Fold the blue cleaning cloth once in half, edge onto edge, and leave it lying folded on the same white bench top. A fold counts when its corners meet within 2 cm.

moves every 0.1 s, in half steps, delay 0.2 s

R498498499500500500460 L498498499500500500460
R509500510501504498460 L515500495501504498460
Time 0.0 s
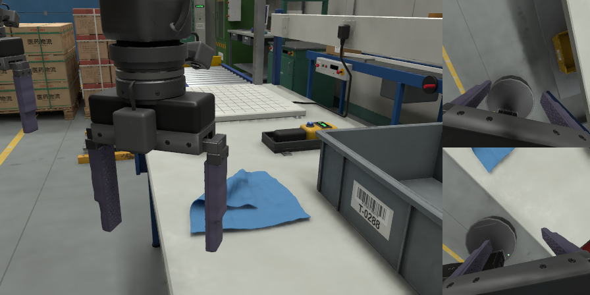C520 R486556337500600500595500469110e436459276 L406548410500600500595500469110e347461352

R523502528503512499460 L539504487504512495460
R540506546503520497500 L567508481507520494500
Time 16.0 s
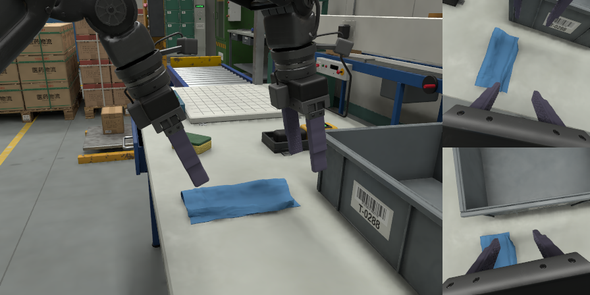C520 R540561404520598506528500404082e469481338 L492561391539591512528500404080e387483356

hold
hold
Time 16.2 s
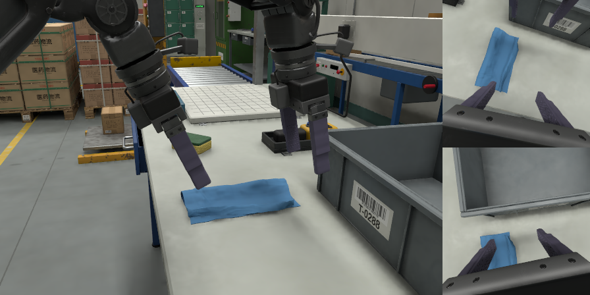C520 R540561404520598506528500404100e470482338 L492561391539591512528500404098e387483356

hold
hold
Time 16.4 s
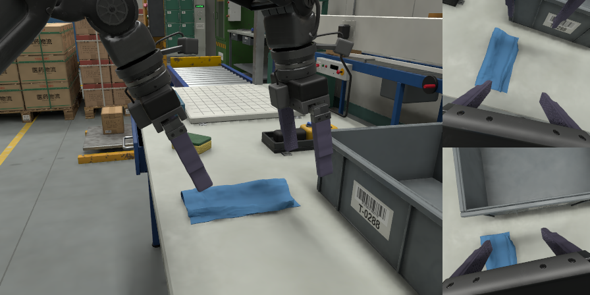C520 R540561404520598506528500404110e470481338 L492561391539591512528500404110e387483356

R492506510500500500460 L498506516501500498460
R484518524500500500460 L498518533501500498460
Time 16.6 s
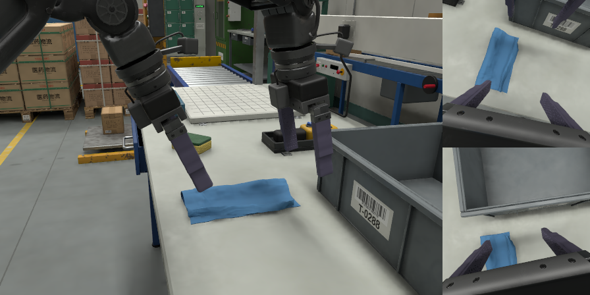C520 R540561404520598506528500404110e470481338 L492561391539591512528500404110e387483356

R479534532500500500460 L498534544500500500460
R479548532 L500548545
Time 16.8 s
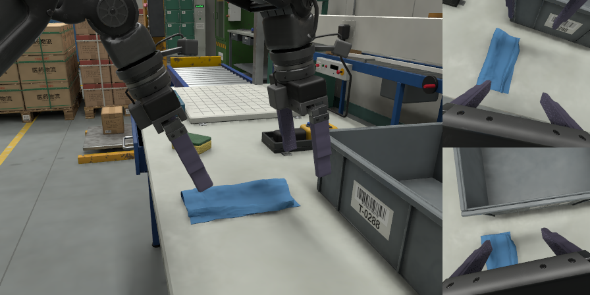C520 R538564407519598506528500404108e469483340 L492563396539591512528500404110e387485358

R483560526501500498460 L499558536
R489562517501500498460 L497564525501500498460
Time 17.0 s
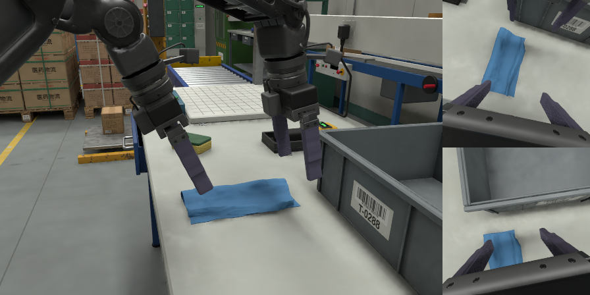C520 R537568410519598506528500404094e469485343 L493568400539591511528500404104e389489361

R493550508500500500460 L497552512501500498460
R495536502500500500460 L499536504501500498460
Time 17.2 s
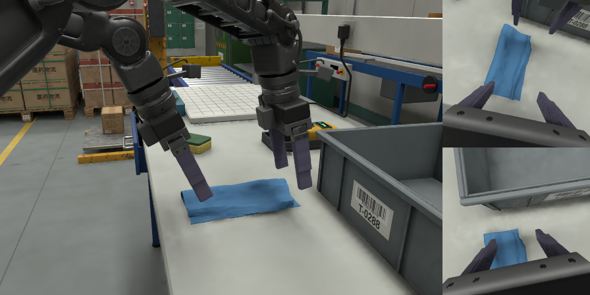C520 R536576412520598506528500404076e469488345 L493575403539591511528500404086e390492363

R496518499500498500463 L498516499500500500460
R496504499 L496504499500500500462
